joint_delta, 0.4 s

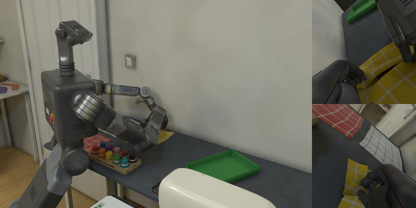R joints 49 -2 -56 65 69 -75 -60, 426 126 16, 0 1 -100, -30 95 1, 0, tips 20 48 119, 23 61 126, 4 55 125, -12 51 122, -27 53 109. L joints 62 38 -70 66 96 -55 -49, 567 205 37, 0 0 -100, -45 89 1, 52, tips 15 -13 125, 21 -80 125, 4 -80 125, -12 -81 122, -27 -83 109. Torso joints 327. Base. Camera -316 -1299 831, 47 81 -35, 86 -50 0

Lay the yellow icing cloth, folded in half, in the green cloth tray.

R499500499499499500500500t499519490i497478491m501490495r500500500l500500499 L486490503482500509483501t500500500i500500500m500500500r500500500l500499500 B500500500
